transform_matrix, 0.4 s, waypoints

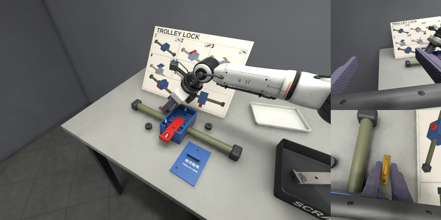R 630 -30 821, 33 44 -84, 80 -60 0, 20. L 426 414 1057, 81 -58 -7, -58 -81 3, 128. Base. Camera 153 -4 1250, 73 -3 -68, -5 -100 0
right matrix: 0.501 0.802 0.325 0.630 0.673 -0.597 0.436 -0.030 0.544 0.000 -0.839 0.821; gripper: 0.020
left matrix: 0.073 -0.581 0.810 0.426 -0.017 -0.813 -0.582 0.414 0.997 0.029 -0.070 1.057; gripper: 0.128
base: 0.000 0.000 0.000

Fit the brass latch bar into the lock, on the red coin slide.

right matrix: 0.500 0.802 0.326 0.630 0.674 -0.597 0.436 -0.030 0.544 0.001 -0.839 0.821; gripper: 0.000
